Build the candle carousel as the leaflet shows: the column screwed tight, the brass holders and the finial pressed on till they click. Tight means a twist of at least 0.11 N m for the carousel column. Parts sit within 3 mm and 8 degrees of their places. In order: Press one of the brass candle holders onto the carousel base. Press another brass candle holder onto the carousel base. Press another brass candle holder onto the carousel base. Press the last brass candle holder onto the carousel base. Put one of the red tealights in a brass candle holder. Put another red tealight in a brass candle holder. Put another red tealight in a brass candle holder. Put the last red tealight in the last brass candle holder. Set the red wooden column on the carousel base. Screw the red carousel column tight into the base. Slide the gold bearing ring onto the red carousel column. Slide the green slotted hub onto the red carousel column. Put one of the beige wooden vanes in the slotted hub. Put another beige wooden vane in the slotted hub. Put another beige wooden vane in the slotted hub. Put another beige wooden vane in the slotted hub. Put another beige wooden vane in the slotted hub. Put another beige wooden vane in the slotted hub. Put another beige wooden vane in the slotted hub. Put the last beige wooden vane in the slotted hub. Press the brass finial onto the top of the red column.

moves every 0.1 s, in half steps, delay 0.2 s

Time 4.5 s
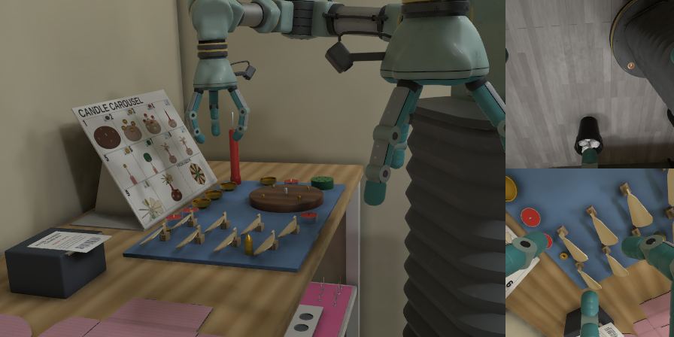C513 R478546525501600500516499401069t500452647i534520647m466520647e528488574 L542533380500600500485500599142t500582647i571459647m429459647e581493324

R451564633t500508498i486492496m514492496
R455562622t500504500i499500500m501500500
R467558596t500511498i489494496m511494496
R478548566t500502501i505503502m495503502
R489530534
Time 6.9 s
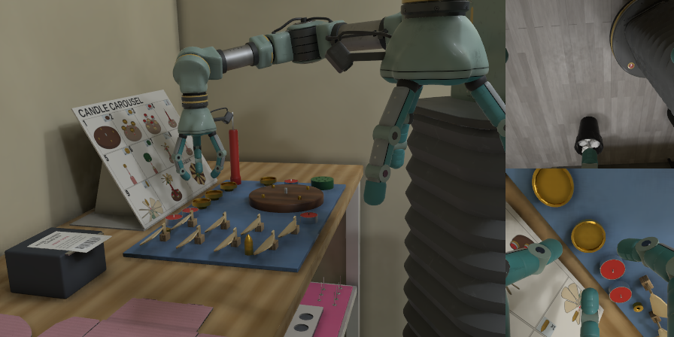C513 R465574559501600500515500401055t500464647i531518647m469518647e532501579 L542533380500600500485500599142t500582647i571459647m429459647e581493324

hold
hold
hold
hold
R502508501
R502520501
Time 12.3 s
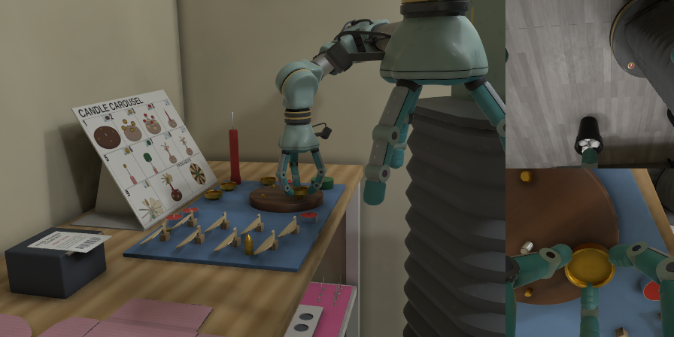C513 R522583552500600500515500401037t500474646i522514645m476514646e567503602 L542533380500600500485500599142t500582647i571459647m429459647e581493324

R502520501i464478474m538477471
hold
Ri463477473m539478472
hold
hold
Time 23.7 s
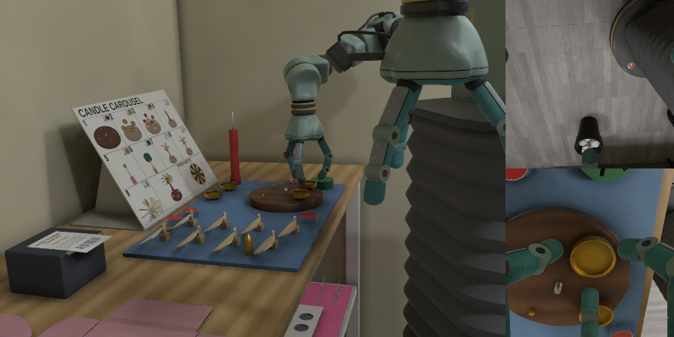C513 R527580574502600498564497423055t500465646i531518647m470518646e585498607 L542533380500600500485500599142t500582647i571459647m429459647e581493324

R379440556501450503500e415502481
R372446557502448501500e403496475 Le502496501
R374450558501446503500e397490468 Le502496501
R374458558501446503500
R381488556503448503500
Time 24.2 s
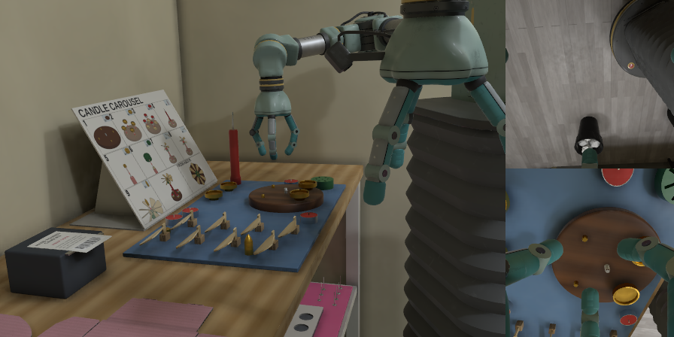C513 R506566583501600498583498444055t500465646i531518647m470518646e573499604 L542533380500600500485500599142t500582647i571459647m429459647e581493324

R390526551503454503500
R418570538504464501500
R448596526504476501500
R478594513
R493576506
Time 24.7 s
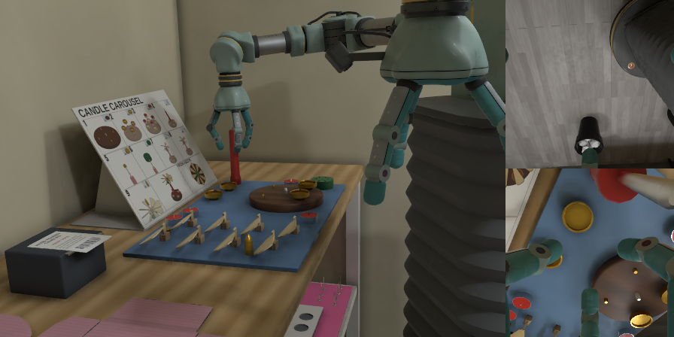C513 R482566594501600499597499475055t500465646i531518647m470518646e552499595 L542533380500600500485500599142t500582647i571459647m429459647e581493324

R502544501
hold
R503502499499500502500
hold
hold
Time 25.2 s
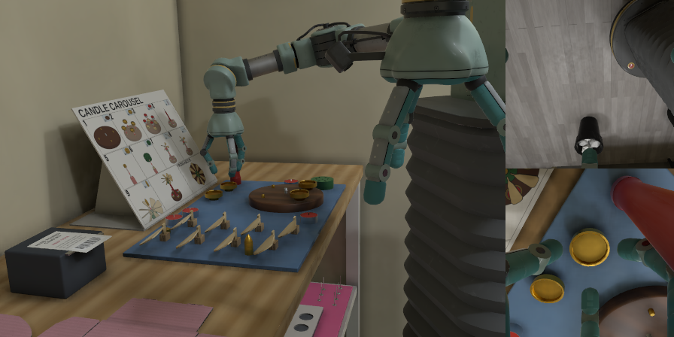C513 R478580596500600500598500481055t500465646i531518647m470518646e547505592 L542533380500600500485500599142t500582647i571459647m429459647e581493324

hold
R503518499
R501538496
R501550496
R501546496
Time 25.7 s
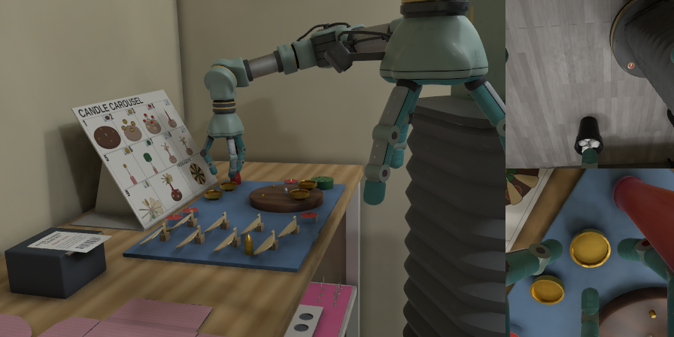C513 R478582596500600500598500481055t500465646i531518647m470518646e547505592 L542533380500600500485500599142t500582647i571459647m429459647e581493324

R503528499
hold
hold
hold
hold
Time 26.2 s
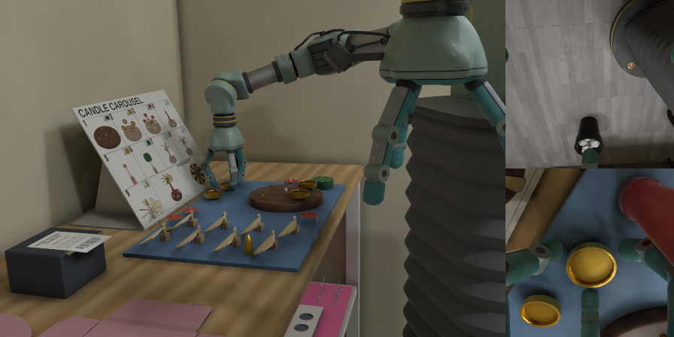C513 R478589596500600500598500481055t500465646i531518647m470518646e546509590 L542533380500600500485500599142t500582647i571459647m429459647e581493324

hold
Rt500504500i495497500m504497500
hold
Rt500504500
Rt500504500i495497500m504498500
Rt500504500i495497500m504498500
Rt500504500i495497500m504498500
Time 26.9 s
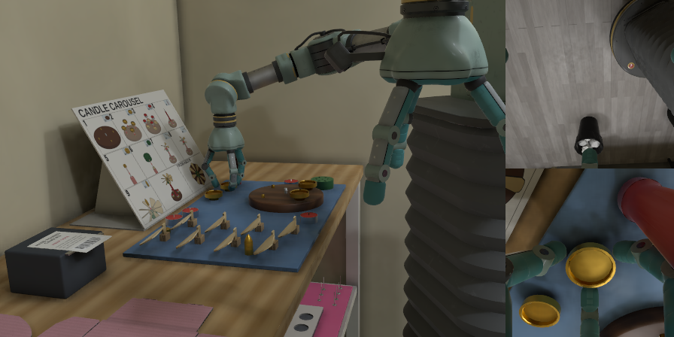C513 R478589596500600500598500481046t500469646i527516647m473516646e546509591 L542533380500600500485500599142t500582647i571459647m429459647e581493324

Rt500504500i500500499m499500500
Rt500511496i484491493m515491494
Rt500523489i469482481m530483482
Rt500532482i459476470m541477470
R503488499i461478471
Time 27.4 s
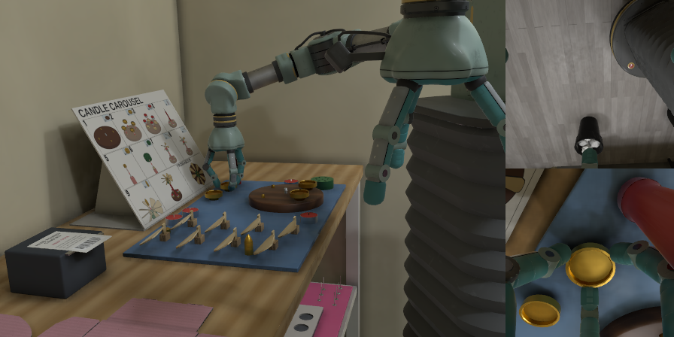C513 R478589596500600500598500481039t500473646i524514646m475514646e546509591 L542533380500600500485500599142t500582647i571459647m429459647e581493324

R503470499m539477472
R503442492t500530483
R507414481
R517410455
R534426419
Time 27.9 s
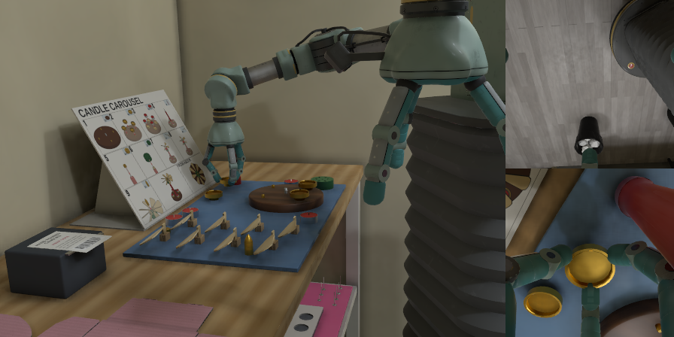C513 R478585596500600500598500481037t500474645i522513646m476515646e547507591 L542533380500600500485500599142t500582647i571459647m429459647e581493324

R561452399
R591466404
R613472435
R623476473
R611488500
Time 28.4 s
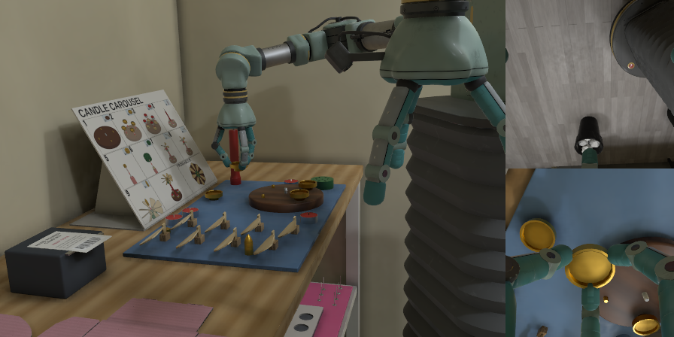C513 R489572580500600500598501481037t500474645i522513646m476515646e555501597 L542533380500600500485500599142t500582647i571459647m429459647e581493324

R583504512
R551514512
Rm538476472
R508504501
hold
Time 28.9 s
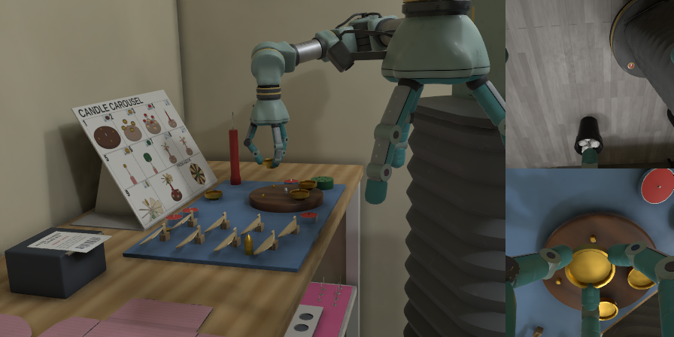C513 R507572580499600500598501481037t500474645i522513646m476515646e571499604 L542533380500600500485500599142t500582647i571459647m429459647e581493324

hold
hold
R504514500
R502530501
R502548501
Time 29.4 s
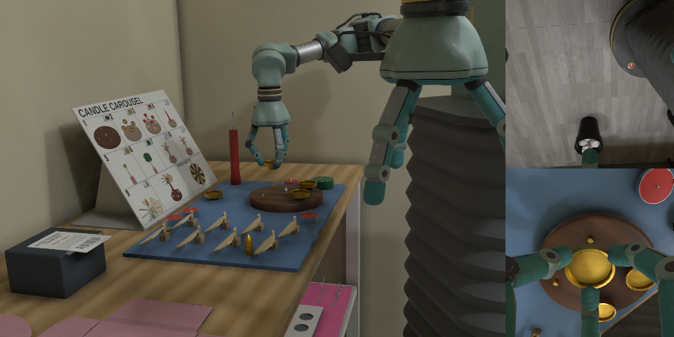C513 R507572580500600500598500481037t500474645i522513646m476515646e572499604 L542533380500600500485500599142t500582647i571459647m429459647e581493324

R502550501
R503544499
R503532499
R503522499
R504516500
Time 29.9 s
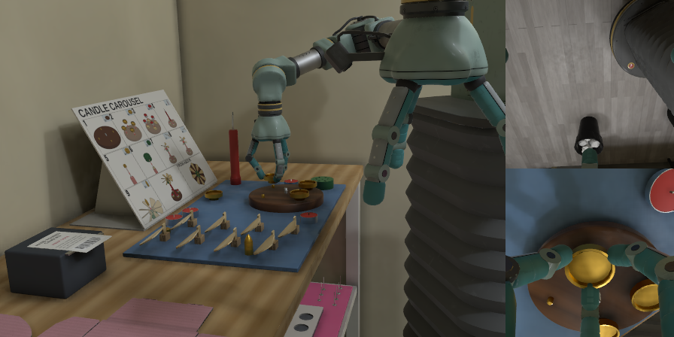C513 R507582580500600500598500481037t500474645i522513646m476515646e570501604 L542533380500600500485500599142t500582647i571459647m429459647e581493324

R503520499
R503522499
R503522499i462479472m538476471
hold
hold
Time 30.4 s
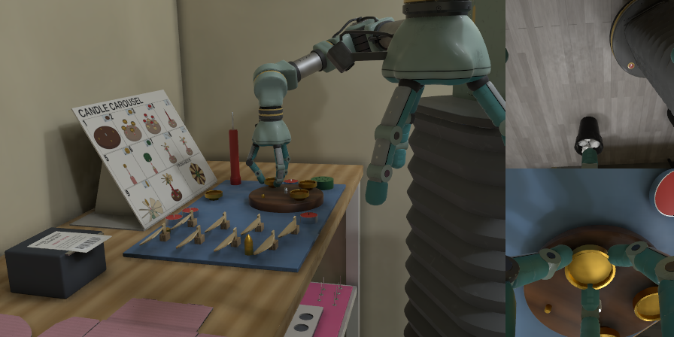C513 R507585580499600500598501481037t500474645i522513646m476514646e570502603 L542533379500600500485500599142t500582647i571459647m429459647e581493324

Ri462478472m538477473
hold
hold
R503500499
R503492499
R503490499
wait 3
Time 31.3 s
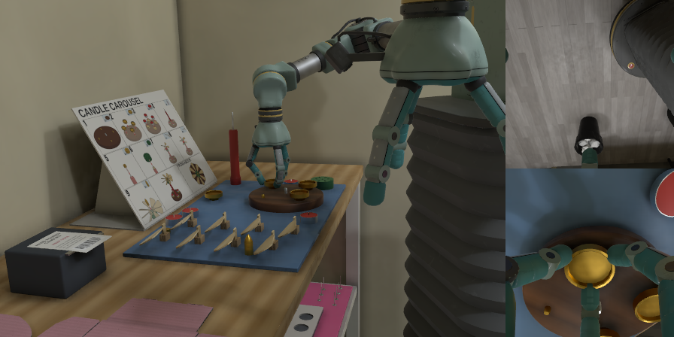C513 R507585580500600500598500481037t500474645i522513646m476514646e570502603 L542533380500600500485500599142t500582647i571459647m429459647e581493324

Rt500523489i470482481m531482482
Rt500508497i489493496m512493496
Rt500499500i501500500m499500500
Rt500498500i501501500m499501500
Rt500497500i502502500m498502500
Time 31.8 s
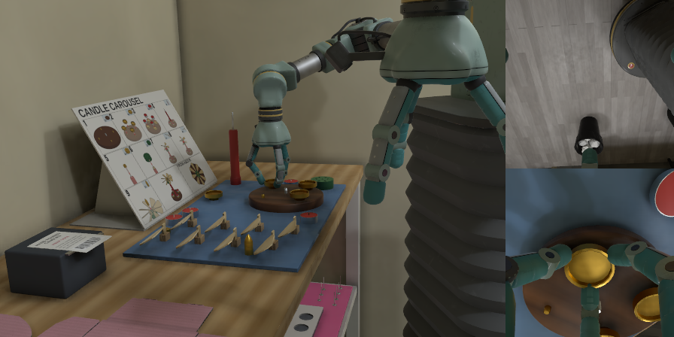C513 R507584580500600500598500481039t500473645i523513646m475515646e570502603 L542533380500600500485500599142t500582647i571459647m429459647e581493324

Rt500497499i502502499m497502499
Rt500494501i506503500m496502500
hold
hold
hold
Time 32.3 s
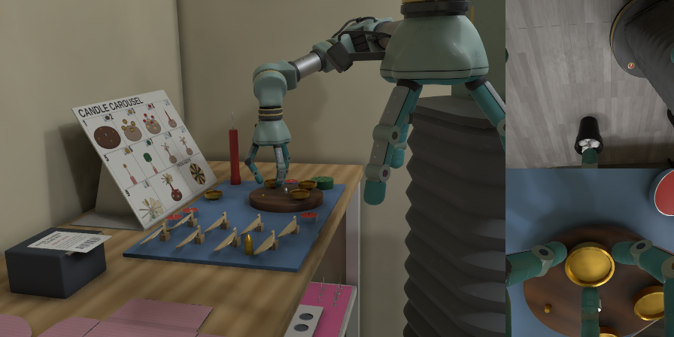C513 R507584580500600500598500481050t500467646i528516646m471517646e570502603 L542533380500600500485500599142t500582647i571459647m429459647e581493324

R503494499
R503478499
R496460499t500499500
R467446496
R430444493
R389464489e401504461
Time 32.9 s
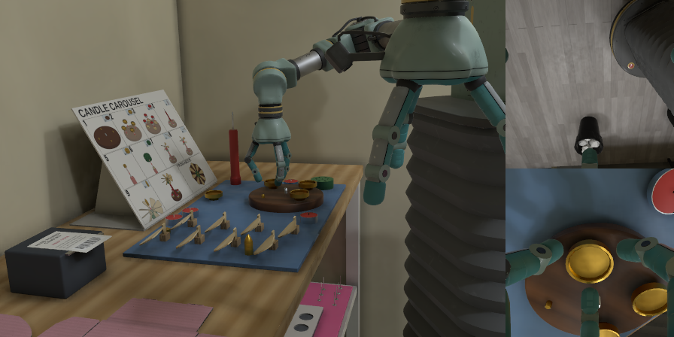C513 R507582580500600500598500481054t500465647i530518647m470518647e570501604 L542533380500600500485500599142t500582647i571459647m429459647e581493324

R363488485e372506442
R357508483e364508429
R365514484e377516423
R396520487
R431524491
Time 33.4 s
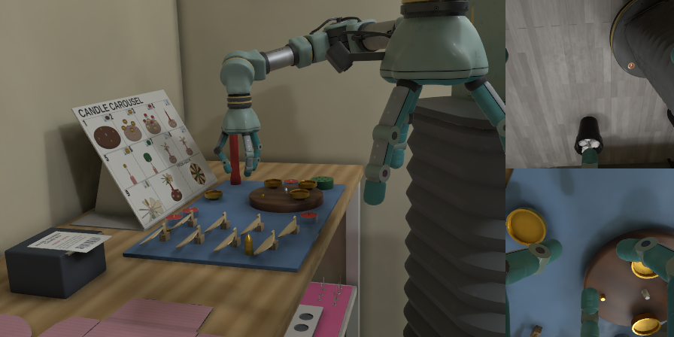C513 R486576578500600499598499481055t500464647i530518647m470518647e552502596 L542533380500600500485500599142t500582647i571459647m429459647e581493324

R465520496
hold
R498500499
hold
hold
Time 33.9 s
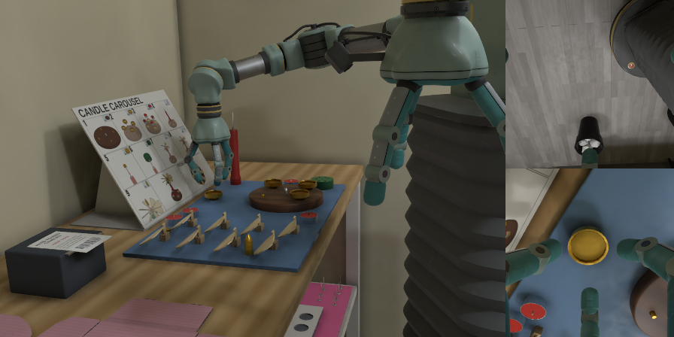C513 R471580576500600500598500481055t500464647i530518647m470518647e539505586 L542533380500600500485500599142t500582647i571459647m429459647e581492324

R500508500
R500522500
R500536500
R502542501
R502536501
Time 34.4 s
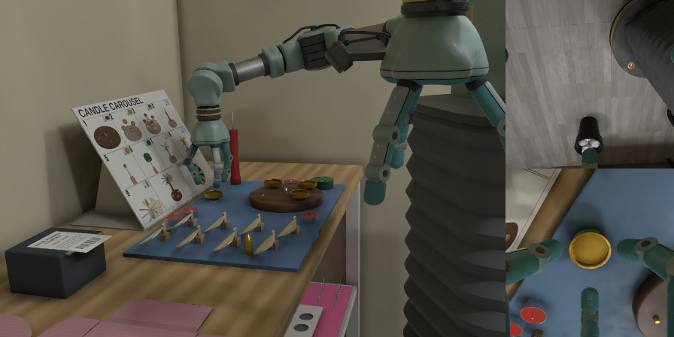C513 R470583576500600500598500481055t500464647i530518647m470518647e539506585 L542533380500600500485500599142t500582647i571459647m429459647e581492324

R503528499
hold
hold
R503498499
hold
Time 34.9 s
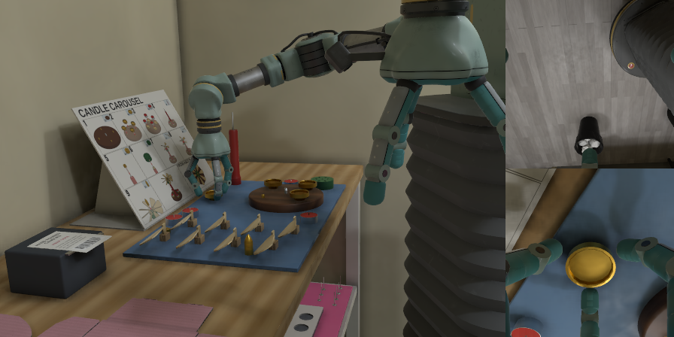C513 R470590576500600500598500481055t500464647i530518647m470518647e538510584 L542533380500600500485500599142t500582647i571459647m429459647e581492324

hold
Rt500505500i496498500m504497500
hold
Rt500505500i496497500
Rt500505500i496497500m504498500
Rt500505500i496497500m504498500
Rt500505500i496498500m504498500
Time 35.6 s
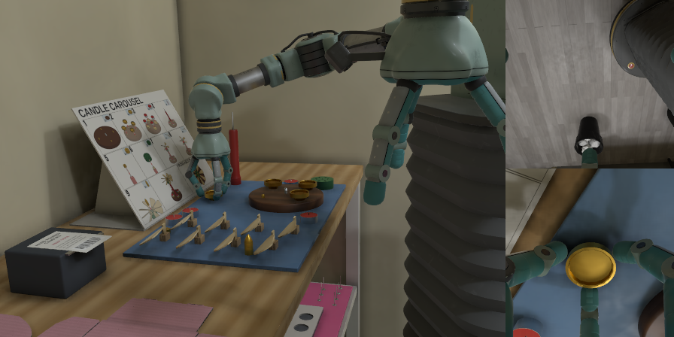C513 R470590576500600500598500481045t500469647i527515647m473515646e538510584 L542533380500600500485500599142t500582647i571459647m429459647e581492324

Rt500506498i492496497m507496497
Rt500518492i477487488m523487488
Rt500529484i464479475m536479475
Rt500532481i461477471m539478471
R503486499m538479473
R505468498t500530483m537479473
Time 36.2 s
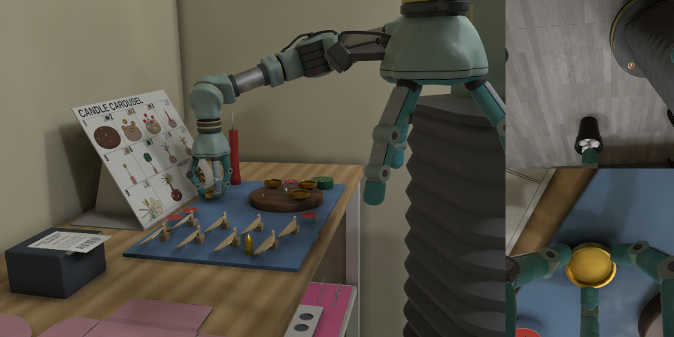C513 R470590576500600500598500481038t500474646i524515646m477513646e538510584 L542533380500600500485500599142t500582647i571459647m429459647e581492324

R519446490
R545430476i462475472
R575426457
R605432441
R619444431
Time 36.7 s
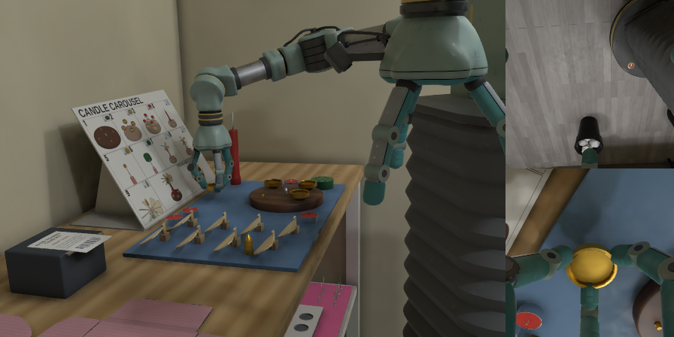C513 R472583575500600500598500481037t500475645i523515646m477513645e540506587 L542533380500600500485500599142t500582647i571459647m429459647e581492324

R619456431
R605470441
R581488453i463474471m538480473
R552500468
R528504483
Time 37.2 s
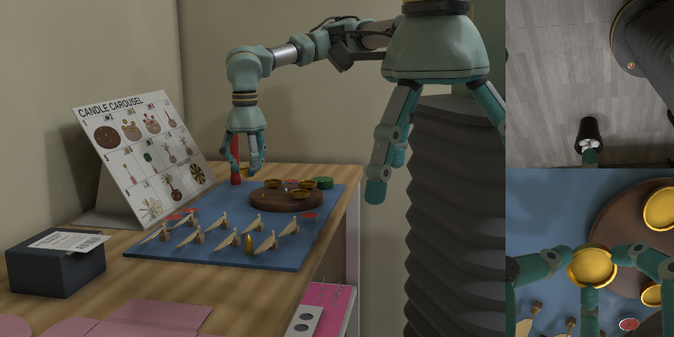C513 R494572563499600500598501481037t500475645i523515646m477513645e555501597 L542533380500600500485500599142t500582647i571459647m429459647e581492324

hold
hold
hold
R503514499
R503530499
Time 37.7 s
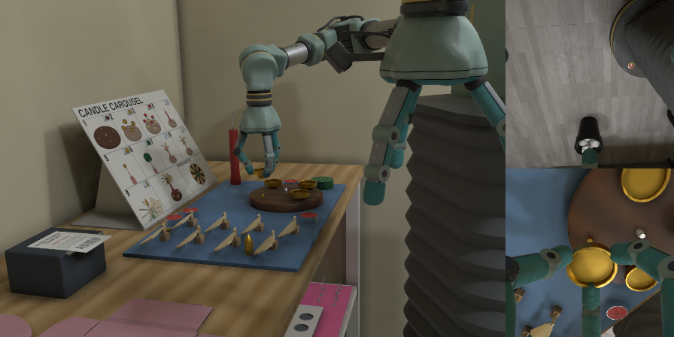C513 R501573559500600500598500481037t500475645i525514646m478514645e558501599 L542533380500600500485500599142t500582647i571459647m429459647e581492324

R501548498
R501550498
R501544498i462476472m536478474
R503532499
R502522501
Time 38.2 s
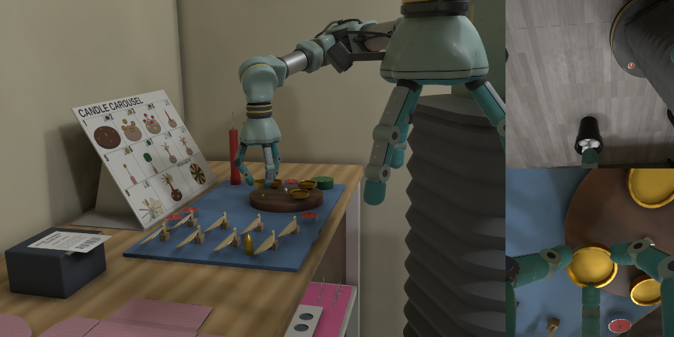C513 R501580558500600500598500481037t500475645i525514646m478514645e557503598 L542533380500600500485500599142t500582647i571459647m429459647e581492324

R502518501
R502520501
R502522501
R502522501
hold
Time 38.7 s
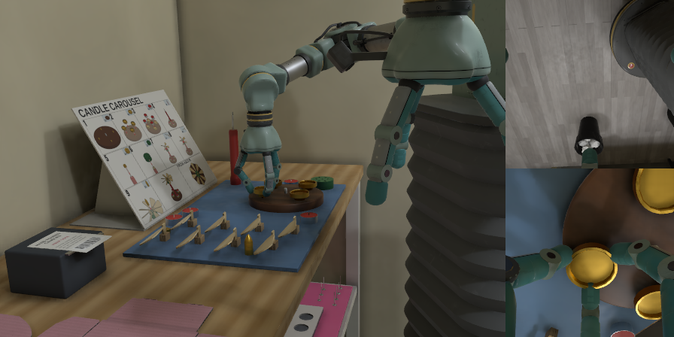C513 R500584558499600500598501481037t500475645i525514646m478514645e556505597 L542533379500600500485500599142t500582647i571459647m429459647e581492324

hold
Ri461478472
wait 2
R504502501
R504492501
R504490501
hold
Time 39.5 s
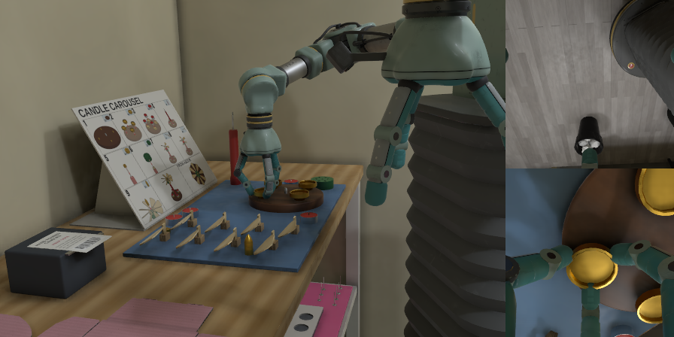C513 R500585558500600500598500481037t500475645i524515646m478514645e556505597 L542533379500600500485500599142t500582647i571459647m429459647e581492324

hold
Ri463476472m537478472
hold
R503494499
Rt500516493i479486489m521488489
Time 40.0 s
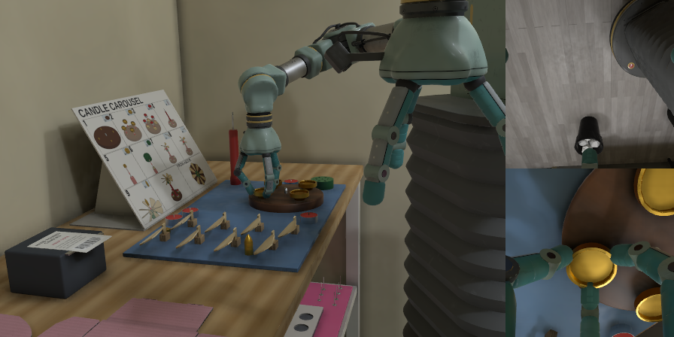C513 R500585558500600500598500481037t500475645i523515646m477513645e556505597 L542533380500600500485500599142t500582647i571459647m429459647e581492324

Rt500501500i499500500m501500500
Rt500499500i501501500m499501500
Rt500498500i502502500m498501500
Rt500497500i502502500m498501500
Rt500495500i504502500m496502500
Rt500494500i504501500m496503500
hold
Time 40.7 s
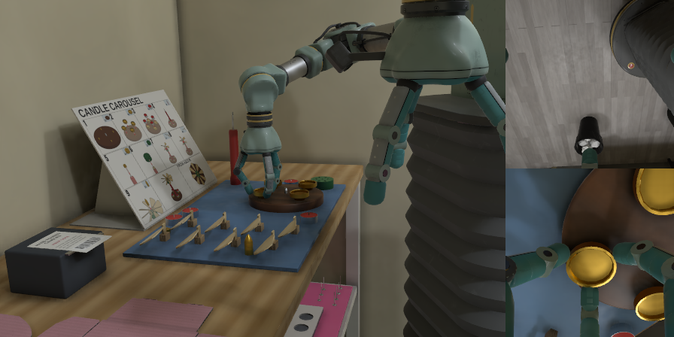C513 R501584558500600500598500481044t500471646i526517646m474515646e556505597 L542533380500600500485500599142t500582647i571459647m429459647e581492324

Rt500498500
Rt500499501
R503486499
R503466499
R515448482
R537442452
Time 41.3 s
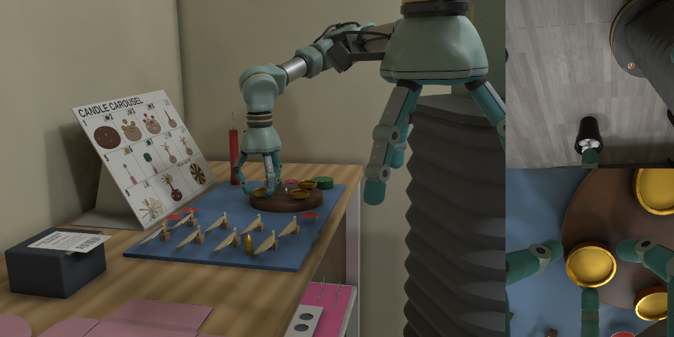C513 R501584558500600500598500481054t500465646i530518646m470518646e556505597 L542533380500600500485500599142t500582647i571459647m429459647e581492324

R565456417
R583478390e480500491
R594500379e461508477
R594514377
R582520394
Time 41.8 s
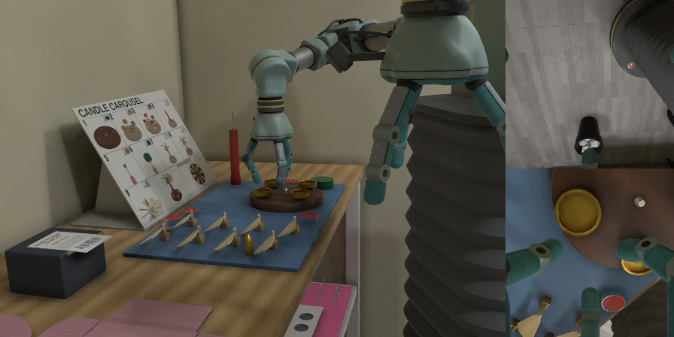C513 R509575548499600500598501481054t500465647i530518646m470518646e557503598 L542533380500600500485500599142t500582647i571459647m429459647e581492324

R561526420
R540524451
R522516476
hold
hold
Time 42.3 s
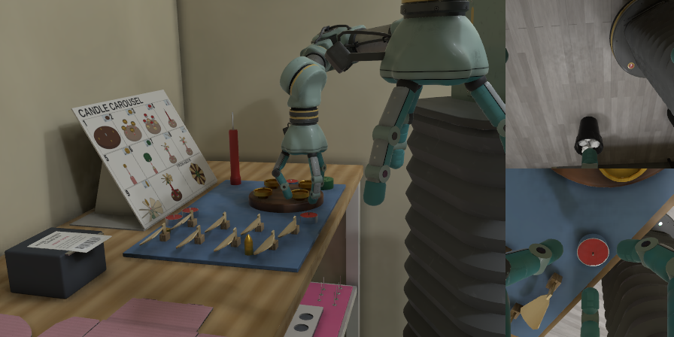C513 R524580528500600500598500481054t500465647i530518646m470518646e548507592 L542533379500600500485500599142t500582647i571459647m429459647e581493324

hold
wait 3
R501498503
hold
hold
hold
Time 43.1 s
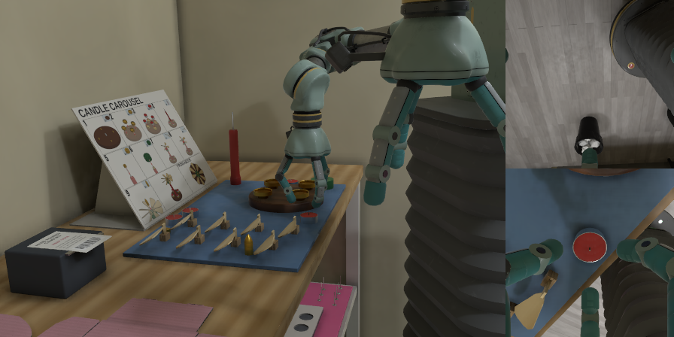C513 R525581527500600500598500481054t500465647i530518646m470518646e547508592 L542533380500600500485500599142t500582647i571459647m429459647e581493324

R502510501
R502522501
R502538501
R502542501
R502538501
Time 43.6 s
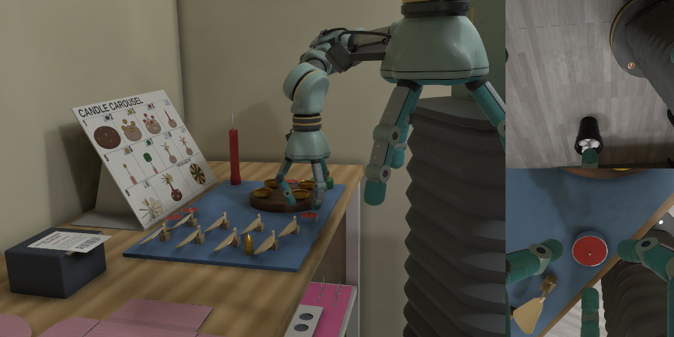C513 R525583527500600500598500481054t500465647i530518646m470518646e548508592 L542533380500600500485500599142t500582647i571459647m429459647e581493324

R502528501
R503516499
hold
hold
hold
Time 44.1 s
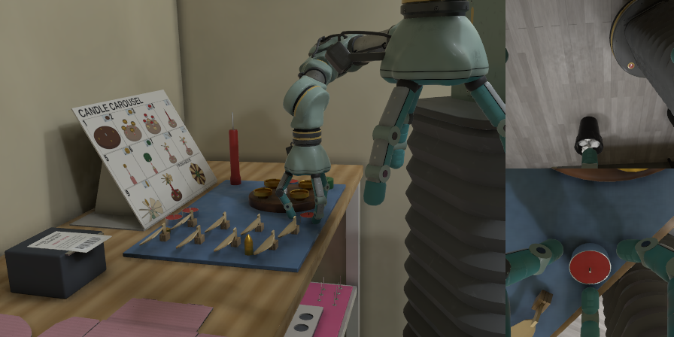C513 R525590527500600500598500481054t500465647i530518646m470518646e547512591 L542533380500600500485500599142t500582647i571459647m429459647e581493324

Rt500504500i497498500m502498500
Rt500505500i496497500m503498500
Rt500505500
Rt500505500i496498500m503498500
Rt500505500i496498500m503498500
Rt500505500i496498500m503498500
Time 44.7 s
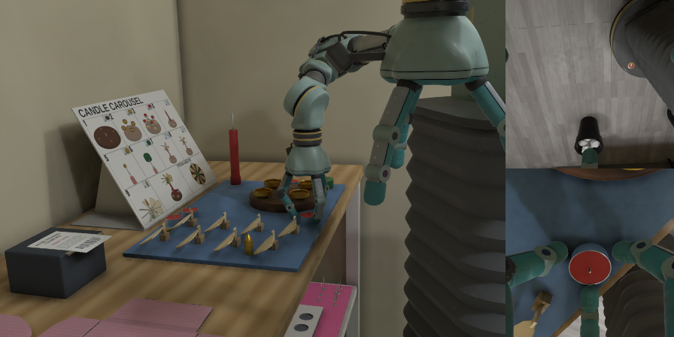C513 R525590527500600500598500481046t500470647i527515646m473516646e547512591 L542533380500600500485500599142t500582647i571459647m429459647e581493324

Rt500505500i496498500m503498500
Rt500505500i496498500m503498500
Rt500505500i496497500m503498501
Rt500501500i499499500m500500501
Rt500504498i495497498m504497498
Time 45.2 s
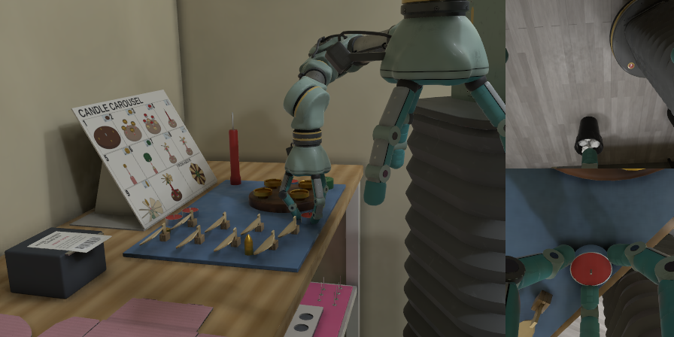C513 R525590527500600500598500481035t500477647i522513647m476514647e547512591 L542533380500600500485500599142t500582647i571459647m429459647e581493324

R502498501t500507497i491495496m509495496
R502496501t500509496i489493495m511494495
R502482501
R501464503
R500442517
R497428537
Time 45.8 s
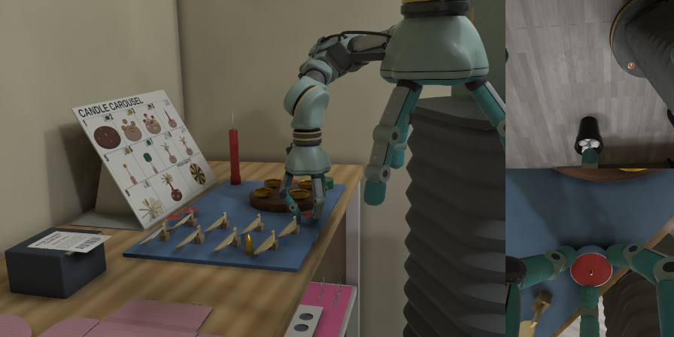C513 R525590527500600500598500481032t500478646i521513646m477513646e547512591 L542533380500600500485500599142t500582647i571459647m429459647e581493324

R493424570
R491428595
R491438605
R493450600
R494470579
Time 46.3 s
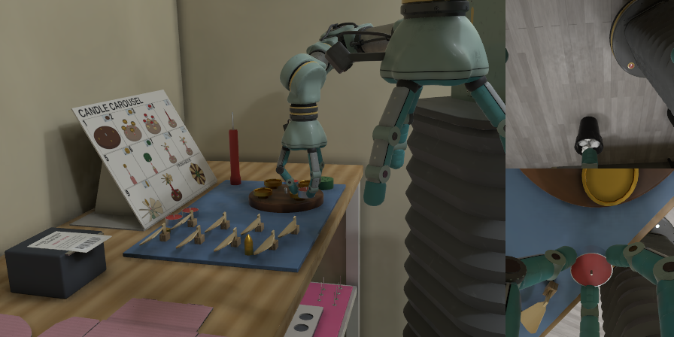C513 R523577536500600500598500481032t500478646i521513646m477513646e556504597 L542533380500600500485500599142t500582647i571459647m429459647e581493324

R496490558
R497500531
hold
hold
R502498501502500501500
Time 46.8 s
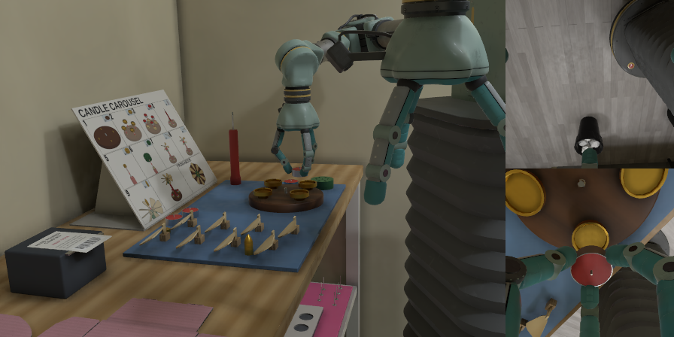C513 R522571552500600500598500481032t500478646i521513646m477513646e569500603 L542533380500600500485500599142t500582647i571459647m429459647e581493324

hold
hold
hold
R500516500
R500534500
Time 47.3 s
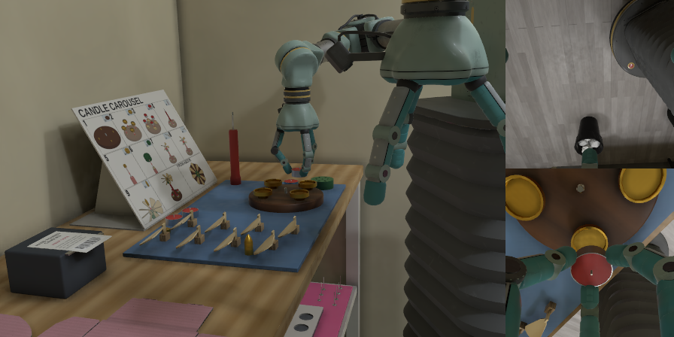C513 R522571553500600500598500481032t500478646i521513646m477513646e569500603 L542533380500600500485500599142t500582647i571459647m429459647e581493324

R499548502i489495495
R499548502
R500540500
R502530501
hold
